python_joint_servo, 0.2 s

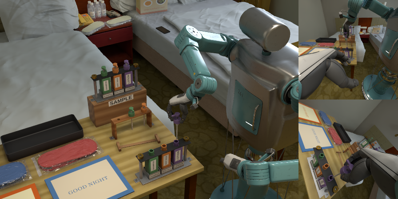R joints 123 -4 -108 85 93 -103 139, 483 -7 267, 0 0 -100, 54 -84 0, 25, tips 15 27 124, 24 66 126, 7 67 125. L joints 80 72 -69 87 136 -89 -31, 400 320 252, -56 -32 -77, -50 86 0, 58, tips 15 -10 124, 24 -83 125, 7 -83 125. Torso joints 286. Base. Camera 1083 1096 1220, -33 -76 -56, -92 40 -1
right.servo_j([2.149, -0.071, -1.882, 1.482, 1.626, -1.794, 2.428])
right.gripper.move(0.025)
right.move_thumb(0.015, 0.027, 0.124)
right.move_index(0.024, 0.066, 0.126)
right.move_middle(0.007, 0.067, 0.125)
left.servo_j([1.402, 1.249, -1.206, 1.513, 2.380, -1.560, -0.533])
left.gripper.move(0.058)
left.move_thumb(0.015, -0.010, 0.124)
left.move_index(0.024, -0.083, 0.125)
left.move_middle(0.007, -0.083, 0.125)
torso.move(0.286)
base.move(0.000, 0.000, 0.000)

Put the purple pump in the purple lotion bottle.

right.servo_j([2.098, -0.063, -1.863, 1.490, 1.577, -1.810, 2.443])
right.gripper.move(0.010)
right.move_thumb(0.016, 0.036, 0.122)
right.move_index(0.023, 0.062, 0.125)
right.move_middle(0.007, 0.062, 0.123)
left.servo_j([1.401, 1.247, -1.207, 1.510, 2.379, -1.560, -0.535])
left.move_index(0.024, -0.084, 0.125)
left.move_middle(0.007, -0.084, 0.126)
torso.move(0.287)
